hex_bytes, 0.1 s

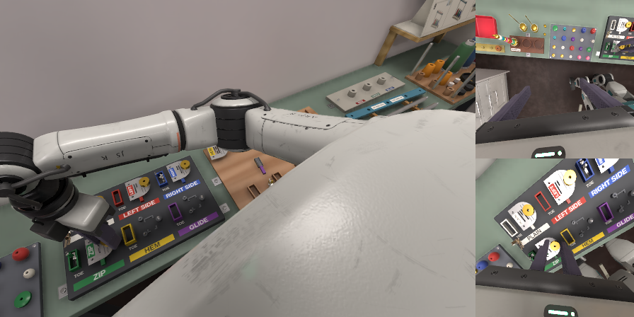R -273 478 160, 0 100 -1, 97 0 -23, 29. L -505 206 -144, 0 100 0, 74 0 67, 128. Base. Head -42 52. Camera 510, 0 79 61, 100 0 0

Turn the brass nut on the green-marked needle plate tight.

8018008007F97F251FC53800800800800800800000800800800800800
